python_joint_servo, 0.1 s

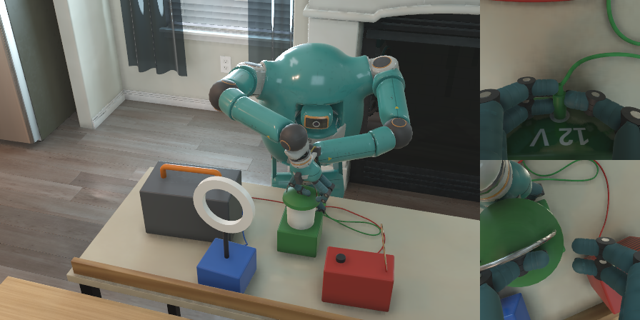R joints 121 48 -94 65 129 -82 -16, 574 -86 1020, -13 29 -95, 60 78 16, 23, tips 0 -20 128, 12 20 131, -12 20 130. L joints 100 18 -73 79 81 -89 -32, 461 -89 851, 1 1 -100, 39 92 2, 5, tips 0 12 128, 12 -9 130, -12 -12 130. Torso joints 437. Base. Camera 1848 -340 2019, -83 3 -56, 6 100 -3
right.servo_j([2.114, 0.845, -1.632, 1.135, 2.260, -1.436, -0.271])
right.gripper.move(0.023)
right.move_thumb(0.000, -0.020, 0.128)
right.move_index(0.012, 0.020, 0.131)
right.move_middle(-0.012, 0.020, 0.130)
left.servo_j([1.754, 0.322, -1.278, 1.373, 1.415, -1.555, -0.562])
left.gripper.move(0.005)
left.move_thumb(0.000, 0.012, 0.128)
left.move_index(0.012, -0.009, 0.130)
left.move_middle(-0.012, -0.012, 0.130)
torso.move(0.437)
base.move(0.000, 0.000, 0.000)

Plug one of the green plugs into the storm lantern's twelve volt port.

right.servo_j([2.088, 0.865, -1.632, 1.184, 2.256, -1.381, -0.264])
right.gripper.move(0.031)
right.move_thumb(0.000, -0.029, 0.134)
right.move_index(0.012, 0.021, 0.131)
left.servo_j([1.762, 0.318, -1.274, 1.349, 1.417, -1.559, -0.576])
left.gripper.move(0.000)
left.move_thumb(0.000, -0.004, 0.117)
left.move_index(0.012, 0.006, 0.120)
left.move_middle(-0.012, 0.004, 0.121)
torso.move(0.435)
